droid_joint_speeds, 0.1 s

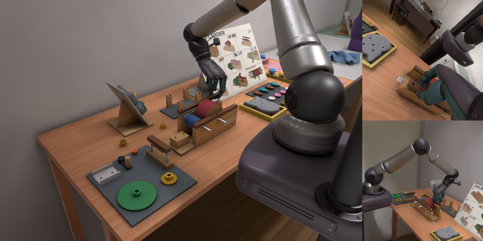R joints 43 54 31 77 153 -95 1, 446 -214 110, -1 4 -100, -99 14 1, 11, tips 14 32 125, 23 57 126, 7 58 125, -10 42 56, -22 42 51. Torso joints 711. Base. Camera -58 584 556, 55 -66 -52, -77 -64 0

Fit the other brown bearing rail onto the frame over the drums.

[0.01, 0.06, 0.02, -0.01, -0.04, 0.03, 0.03, 1.00, 0.000, 0.000, 0.000, 0.000, 0.000, 0.000, 0.000, 0.000, 0.000, 0.000, 0.000, 0.000, 0.000, 0.000, 0.000, 0.000, 0.000, 0.000, 0.00]
